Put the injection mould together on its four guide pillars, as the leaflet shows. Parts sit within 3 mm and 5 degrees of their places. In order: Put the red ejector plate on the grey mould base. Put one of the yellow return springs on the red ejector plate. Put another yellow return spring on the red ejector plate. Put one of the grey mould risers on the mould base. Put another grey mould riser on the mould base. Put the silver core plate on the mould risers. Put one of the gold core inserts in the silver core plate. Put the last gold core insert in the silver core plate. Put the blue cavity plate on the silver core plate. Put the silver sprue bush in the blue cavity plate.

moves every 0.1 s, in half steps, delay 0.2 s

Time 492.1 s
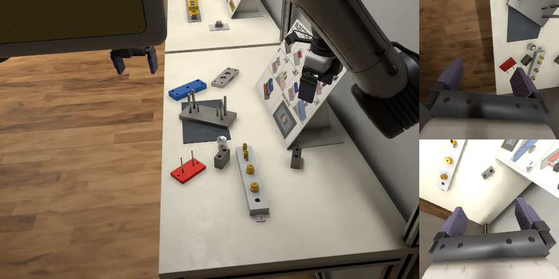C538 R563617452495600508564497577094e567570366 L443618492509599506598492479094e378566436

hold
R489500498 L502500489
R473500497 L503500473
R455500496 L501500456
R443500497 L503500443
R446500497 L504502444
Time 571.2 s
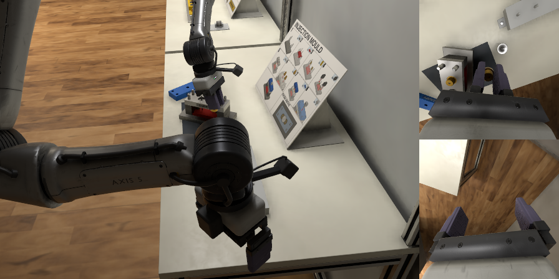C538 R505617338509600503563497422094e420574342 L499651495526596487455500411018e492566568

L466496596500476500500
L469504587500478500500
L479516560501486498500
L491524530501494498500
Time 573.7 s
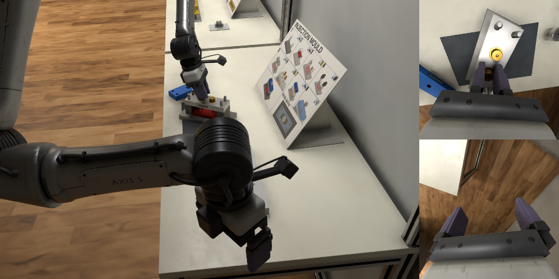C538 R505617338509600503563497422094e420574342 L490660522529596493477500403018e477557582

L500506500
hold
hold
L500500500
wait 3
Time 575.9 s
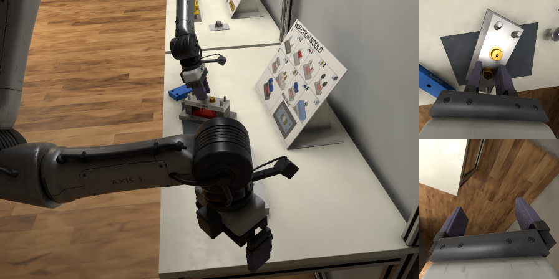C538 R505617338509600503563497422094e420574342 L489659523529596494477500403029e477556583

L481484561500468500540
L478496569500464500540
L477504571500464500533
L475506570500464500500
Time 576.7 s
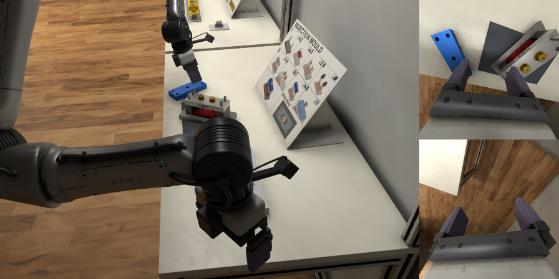C538 R505617338509600503563497422094e420574342 L481653548528596507523500403074e469543593

L477524568500464500500
L477544563500466500500
L483568550500472500500
L487576532500482500500
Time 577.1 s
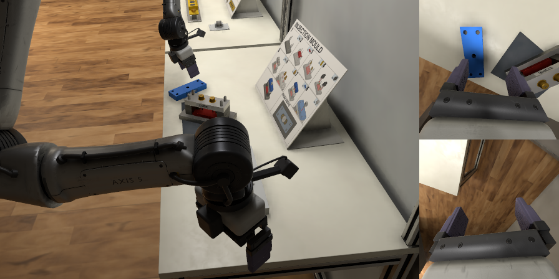C538 R505617338509600503563497422094e420574342 L476656563525596514549500413074e465540595

L493564515500492500500
L496542507502496501500
L501518503
hold
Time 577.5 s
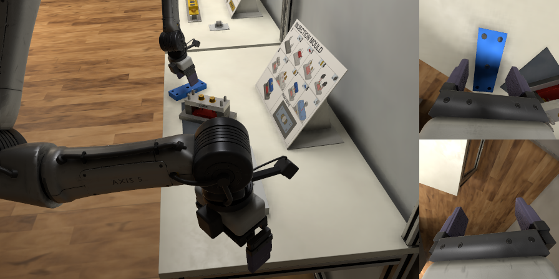C538 R505617338509600503563497422094e420574342 L473671571523596517561499421074e462549590

hold
hold
L501518498500502500500
L500534500
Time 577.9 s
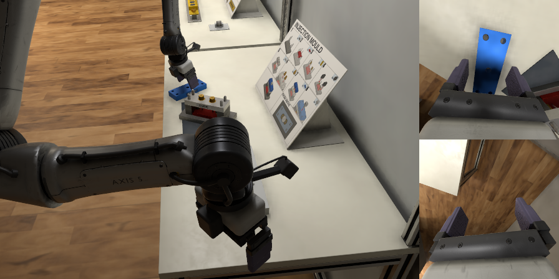C538 R505617338509600503563497422094e420574342 L473673571523596518562500421074e462551589

L499536497
L500526500
L502514501
hold
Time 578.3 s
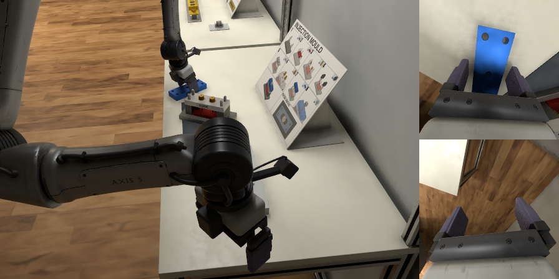C538 R505617338509600503563497422094e420574342 L473679571523596518561500421074e461556586

hold
L500500500501500498460
L500500500501500498460
L498500499500500500460
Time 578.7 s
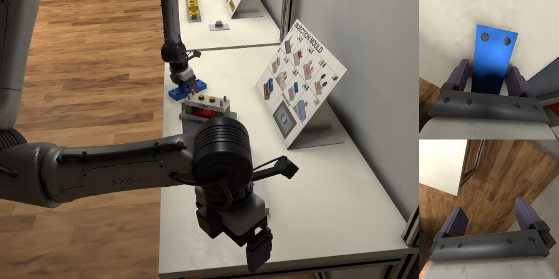C538 R505617338509600503563497422094e420574342 L473681571523596518561500421074e461558585

L500500500500500500460
L500500500500500500460
L500500500500500500490
L500500500500500500490
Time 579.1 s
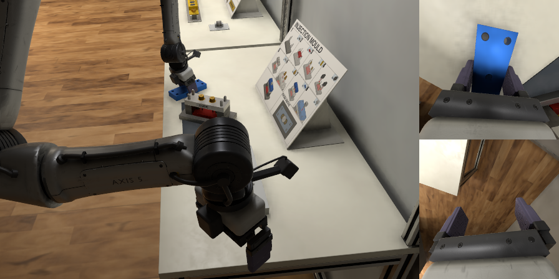C538 R505617338509600503563497422094e420574342 L473681571524596518561500421056e461558584

L500500500500500500490
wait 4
L500476500
L502448497500502500500e514456530
L508420491500510500500
L514406473500518500500
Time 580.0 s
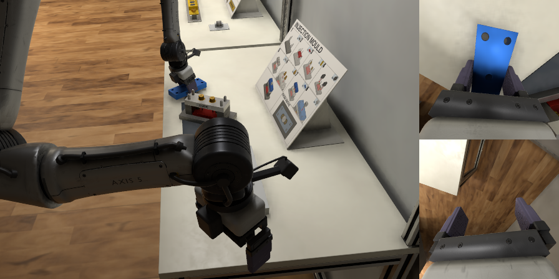C538 R505617338509600503563497422094e420574342 L473677571523596518561500421056e461556586

L518420457500528500500
L522442443500536500500
L525464438500538500500
L526476439500538500500
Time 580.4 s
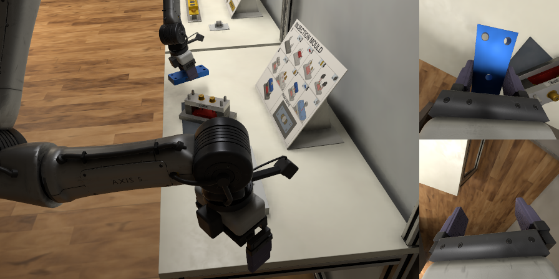C538 R505617338509600503563497422094e420574342 L476660564526595514547500412056e465543593

L525480438498538499500
L524480439498536499500
L524480439500536500500
L525480440500538500500
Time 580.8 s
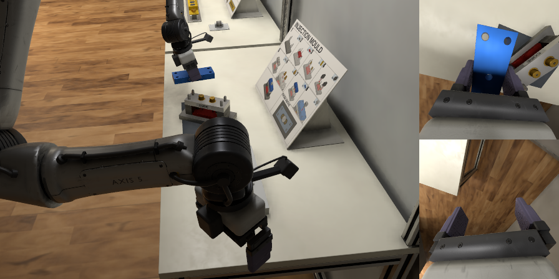C538 R505617338509600503563497422094e420574342 L482654550529595506519500402056e468542593

L525480438499538502500
L524480439499538502500
L524482439500538500500
L524486439500536500500
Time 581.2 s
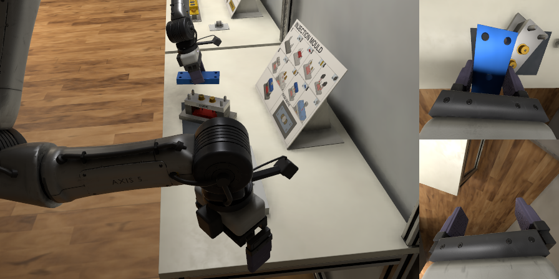C538 R505617338509600503563497422094e420574342 L486651538529596498494500400056e473544592

L522498443498534499500
L519512451498530499500
L510524469500520500500
L504528486500508500500
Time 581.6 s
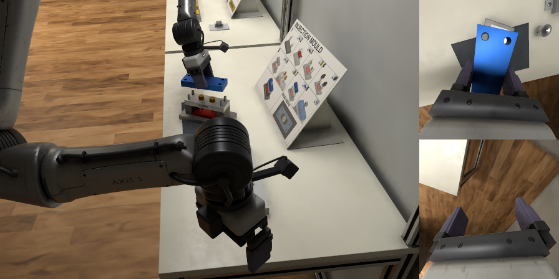C538 R505617338509600503563497422094e420574342 L492649523528595489464500407056e478548588

L499518497500502500500
hold
hold
hold
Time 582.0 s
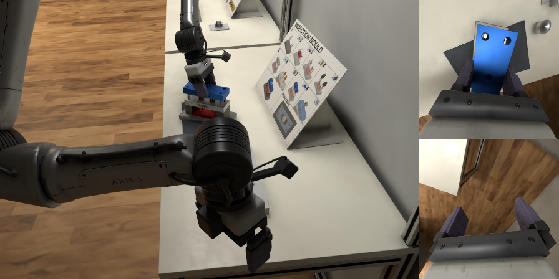C538 R505617338509600503563497422094e420574342 L493654520527595487458500409056e480553585

hold
L502498501
L502500501
L502502501
L500506500
L500508500e508504495
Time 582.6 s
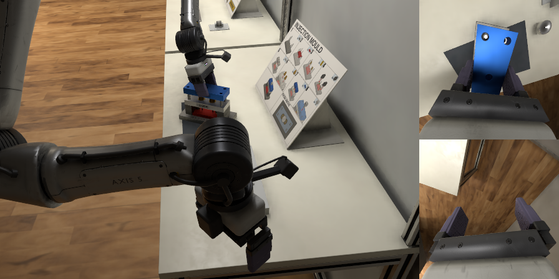C538 R505617338509600503563497422094e420574342 L493655520527596487458500409056e480553585

L500508500
L500506500
L500506500
L500508500
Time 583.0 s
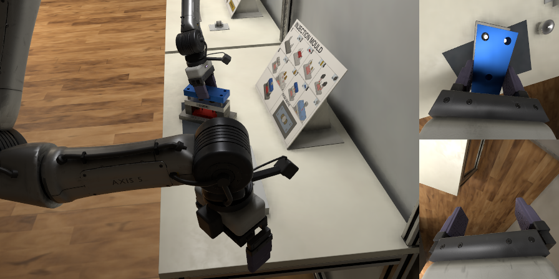C538 R505617338509600503563497422094e420574342 L493657520527595487458500409056e481554584

L500508500
L500508500
L501508503
L501506503
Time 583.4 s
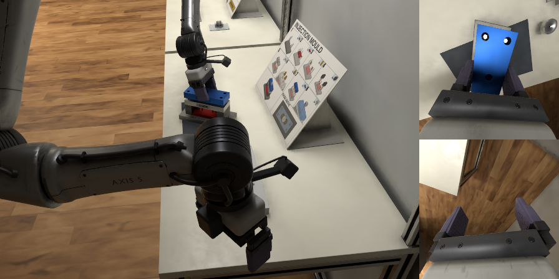C538 R505617338509600503563497422094e420574342 L493659520527596487458500409056e481555583

L500506500
L500506500
hold
hold
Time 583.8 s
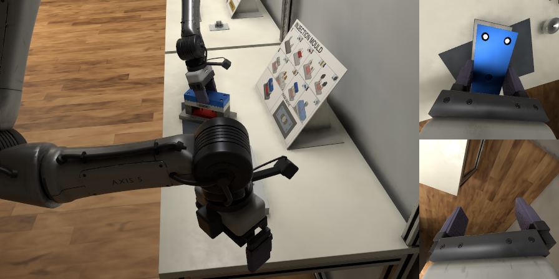C538 R505617338509600503563497422094e420574342 L493661520527595487458500409056e481556582

L500498500
hold
hold
hold
L500500500500500500510
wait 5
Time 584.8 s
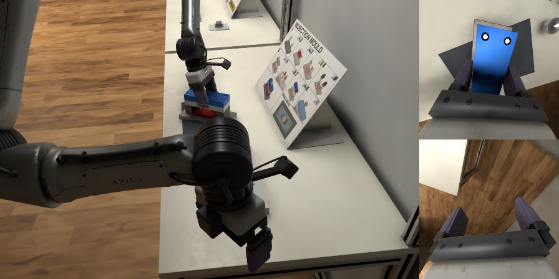C538 R505617338509600503563497422094e420574342 L493661520527595487458500409065e481557581

L500492500
L500474500
L502458497
L506454483
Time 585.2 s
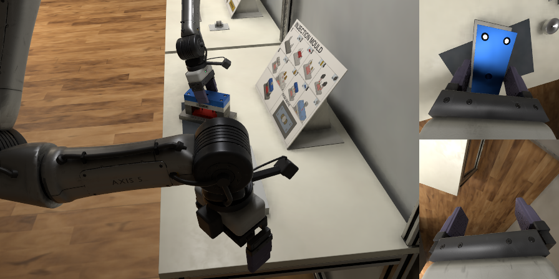C538 R505617338509600503563497422094e420574342 L493660520527595487458500409066e481556582

L512462458500498500484
L520478430500496500500
L525496412500494500500
L529508405500492500500
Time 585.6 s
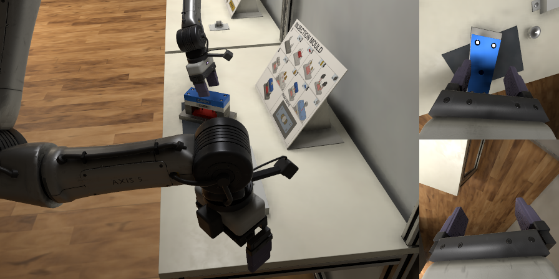C538 R505617338509600503563497422094e420574342 L495651514527596488459500409066e483554583

L528518406500492500500
L526526410500494500500
L525536414500494500500
L519552427
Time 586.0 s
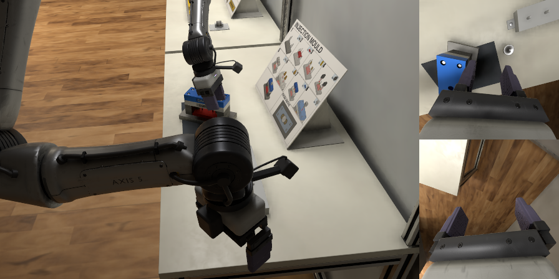C538 R505617338509600503563497422094e420574342 L501653493528596489464500407050e488565571

L515558446500498500500
L506550471500498500500
L502536489
L500518500
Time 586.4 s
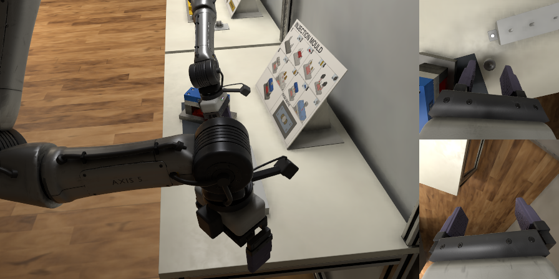C538 R505617338509600503563497422094e420574342 L505664479528596490466500406050e491576554

hold
hold
hold
L501518498
L501534498502498501500
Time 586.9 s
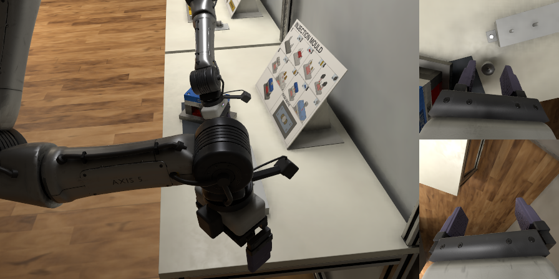C538 R505617338509600503563497422094e420574342 L505668479528596490466500406050e490578551

L499536497
L500528500500500500500
L499514502
hold
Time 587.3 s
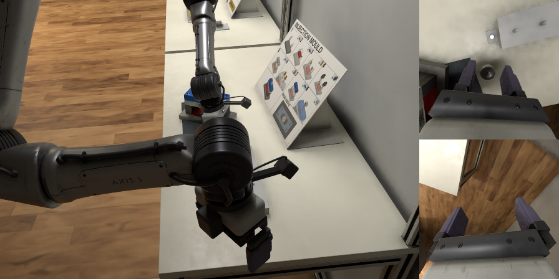C538 R505617338509600503563497422094e420574342 L506674478527596491467500405050e490580548

L500500500
L500500500500500500460
L500500500500500500460
L502500501500500500460
L502500501500500500460
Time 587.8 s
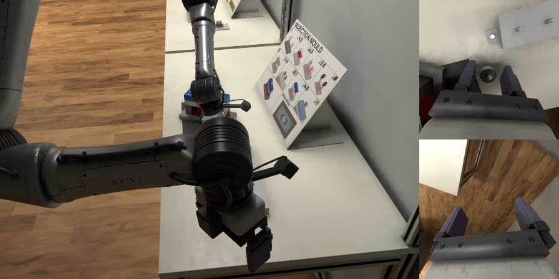C538 R505617338509600503563497422094e420574342 L505676478528596491467500406050e489580547

L500500500500500500461
hold
hold
hold
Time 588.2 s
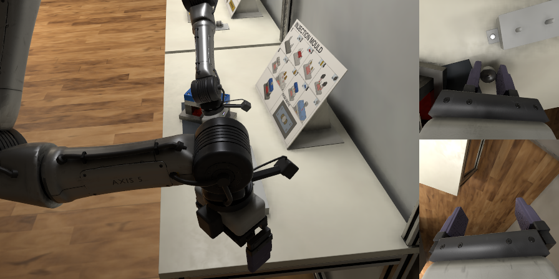C538 R505617338509600503563497422094e420574342 L505676478528596491467500406031e489580547

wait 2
L500476500
L500450500
L500426512500496500500
L495414523500494500500
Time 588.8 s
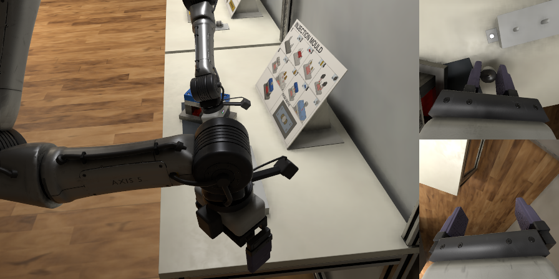C538 R505617338509600503563497422094e420574342 L505672478527596491467500406030e490580548

L488416546500488500500
L484426568500480500500
L479442583500476500500
L476456591500474500500
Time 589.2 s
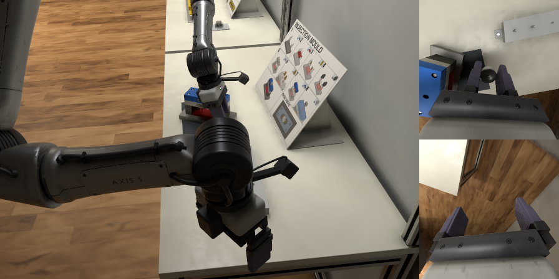C538 R505617338509600503563497422094e420574342 L504654486528596492474500403030e490573560

L475468597500472500500
L474476599500472500500
L477490594500474500500
L479506583500478500500
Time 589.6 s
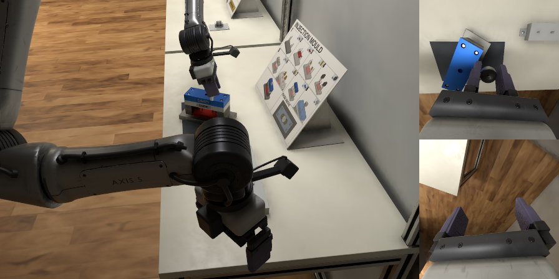C538 R505617338509600503563497422094e420574342 L498645506529596498494500400030e483562576

L486520553500486500500
L493526522500494500500
L498518503500498500500
L499506502
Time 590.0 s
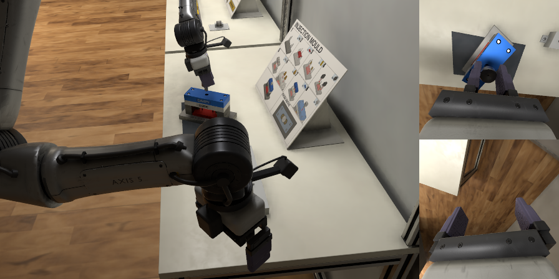C538 R505617338509600503563497422094e420574342 L494647521529596502508500400030e477553585

hold
hold
hold
L500502500
L501504498
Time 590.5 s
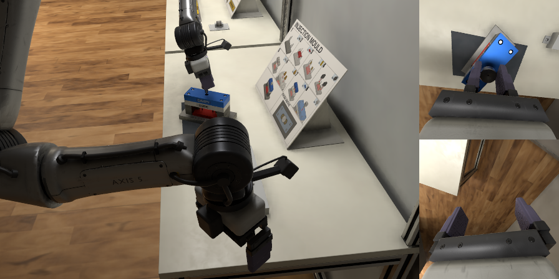C538 R505617338509600503563497422094e420574342 L494649521529596502508500400030e477554585

L501506498
L500510500
L499510502
L500510500
